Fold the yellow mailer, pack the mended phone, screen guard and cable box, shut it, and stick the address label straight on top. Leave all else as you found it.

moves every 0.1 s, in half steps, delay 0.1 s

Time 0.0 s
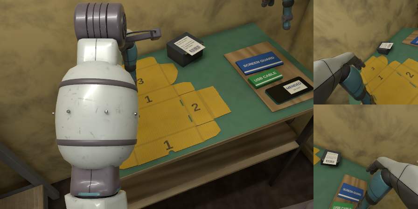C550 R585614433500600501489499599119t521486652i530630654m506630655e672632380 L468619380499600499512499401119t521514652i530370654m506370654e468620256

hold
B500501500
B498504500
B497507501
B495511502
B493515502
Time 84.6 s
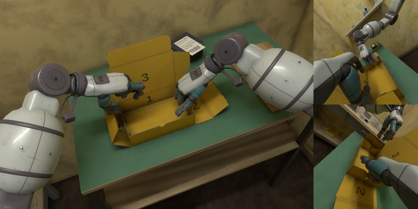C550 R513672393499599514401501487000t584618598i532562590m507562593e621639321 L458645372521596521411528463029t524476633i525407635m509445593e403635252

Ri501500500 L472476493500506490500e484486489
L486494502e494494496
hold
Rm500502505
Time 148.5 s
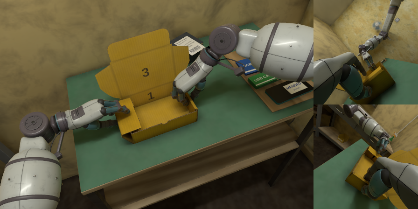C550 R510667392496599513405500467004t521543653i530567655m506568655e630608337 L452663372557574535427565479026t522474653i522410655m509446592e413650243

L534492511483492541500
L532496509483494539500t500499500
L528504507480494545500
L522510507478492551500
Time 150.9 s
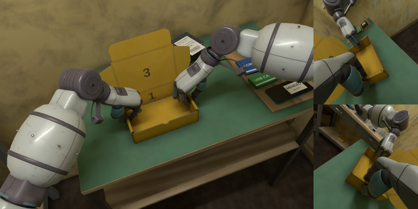C550 R510667391495599513405500467004t521543653i530567655m506568654e630608337 L456668373484598507414490451000t520455651i525433651m509444578e403633257

L488514498513504476500
L488514498513504474500
L488512498513504472500
L488512498513504476500
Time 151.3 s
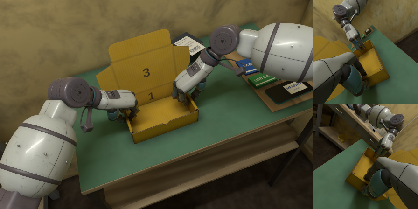C550 R510667391496599513405500467004t522543653i530567655m506568654e630608337 L456668373501599516412509453000t520454650i525432652m509444578e402636249

L492510500506502488500
L498508502500500502500t505477491i504523489
hold
hold
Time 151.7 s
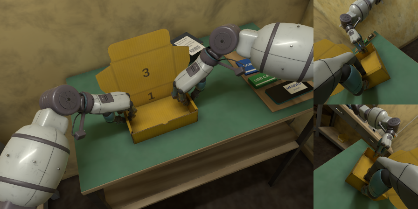C550 R510667391496599513405500467004t522543653i530567655m506568654e630608337 L455668373506598519413515454000t520453650i526431652m509444578e402637247

L498508500500500500500
hold
hold
L500514502
L500522502
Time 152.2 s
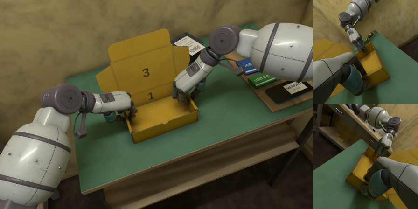C550 R510667391496599513405500467004t522543653i530567655m506568654e630608337 L455668373506598519413514453000t520453650i526431652m509444578e402637247

L498528500
L498536500
L500542502
L500546502
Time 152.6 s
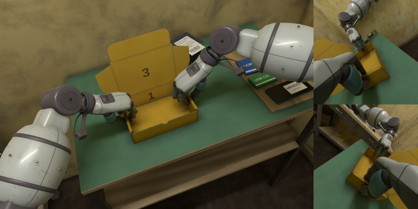C550 R510667391495599513405500467004t521543653i530567655m506568654e630608337 L455669373506598520413515454000t519452650i526431652m509444578e403638247

L500544502
L498546502t505483494i502517493
L500546502t502494498i500506498
L498544502t501500500i500499500
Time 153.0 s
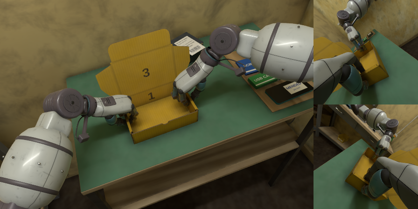C550 R510667391495599514405500467004t521543653i530567655m506568654e630608337 L455672373506598520413515454000t518453650i526431652m509443577e403638246

L498546502t501500500
L498544500t501499500i500499500
L496544500t501499499i500499500
Lt501499499i500498500
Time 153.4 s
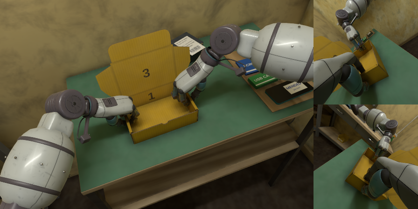C550 R510666391495599513405500467004t521543653i530567655m506568654e630608337 L455673373505598521412515454000t517457651i526430652m509443575e404639247

hold
Li500500501m500501504
L494532498t502497499i500501500
L494520498m500501505
